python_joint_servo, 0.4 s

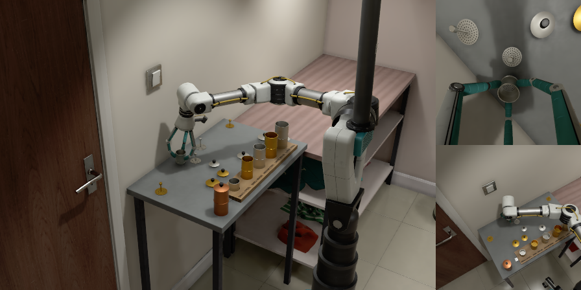R joints 85 22 -84 80 73 -88 -51, 727 -71 43, 17 -1 -99, -33 94 -7, 36, tips 0 -23 197, 22 13 198, -22 13 198. Torso joints 324. Base. Camera -365 1523 1223, 43 -75 -51, -87 -50 0
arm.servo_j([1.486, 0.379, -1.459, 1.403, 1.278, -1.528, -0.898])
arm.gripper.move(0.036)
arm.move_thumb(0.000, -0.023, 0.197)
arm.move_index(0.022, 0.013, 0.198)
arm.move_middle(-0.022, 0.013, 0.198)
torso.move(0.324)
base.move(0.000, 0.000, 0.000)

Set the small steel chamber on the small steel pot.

arm.servo_j([1.507, 0.482, -1.430, 1.765, 1.377, -1.644, -0.651])
arm.gripper.move(0.022)
arm.move_thumb(0.000, 0.006, 0.187)
arm.move_index(-0.018, -0.009, 0.180)
arm.move_middle(0.018, -0.010, 0.179)
